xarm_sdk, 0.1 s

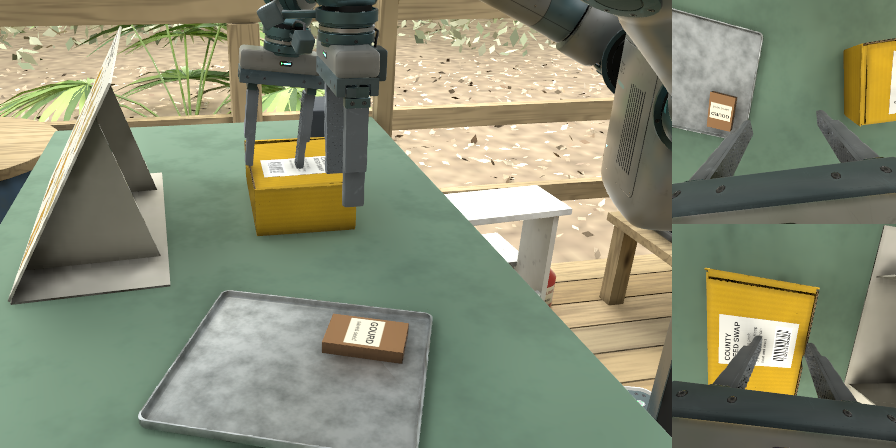R 666 85 90, 11 4 -99, 94 32 12, 67. L 531 290 142, 0 0 -100, 33 -95 0, 100. Base. Camera 440 1044 434, 12 -90 -42, -99 -14 1
right.set_servo_cartesian([665.7, 84.7, 90.4, 173.3, 0.0, 108.9])
right.set_gripper_position(447)
left.set_servo_cartesian([531.4, 290.5, 142.1, 179.9, 0.0, 19.1])
left.set_gripper_position(661)
base.move(0.0, 0.0, 0.0)

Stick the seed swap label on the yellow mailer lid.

right.set_servo_cartesian([663.9, 83.3, 84.4, 173.0, 0.1, 108.9])
right.set_gripper_position(448)
left.set_servo_cartesian([530.7, 289.9, 142.6, 179.9, 0.0, 19.1])
